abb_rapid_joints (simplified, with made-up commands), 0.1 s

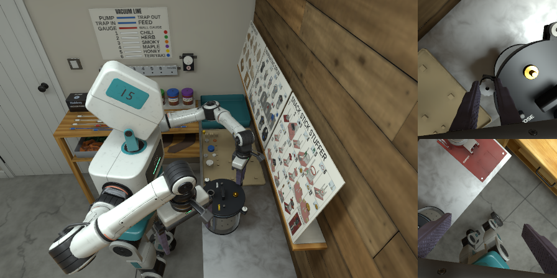R joints 162 50 -126 88 -49 115 -101, 359 -338 1294, 0 0 -100, -72 -70 0, 128. L joints 99 23 -85 82 -83 99 -141, 506 99 1055, 0 0 -100, -34 -94 1, 26. Torso joints 394. Base. Camera 481 -702 1997, -11 75 -66, 99 15 -1
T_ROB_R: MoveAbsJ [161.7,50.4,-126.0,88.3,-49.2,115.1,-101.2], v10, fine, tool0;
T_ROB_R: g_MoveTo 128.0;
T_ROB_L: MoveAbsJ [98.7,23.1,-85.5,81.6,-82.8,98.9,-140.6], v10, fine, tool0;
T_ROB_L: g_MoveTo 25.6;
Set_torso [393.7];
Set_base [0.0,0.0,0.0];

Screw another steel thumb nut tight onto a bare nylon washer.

T_ROB_R: MoveAbsJ [161.6,50.4,-126.0,88.2,-49.2,115.1,-101.3], v10, fine, tool0;
T_ROB_L: MoveAbsJ [98.1,22.8,-84.6,81.2,-83.5,99.6,-161.5], v40, fine, tool0;
T_ROB_L: g_MoveTo 35.6;
Set_base [0.1,0.0,0.0];
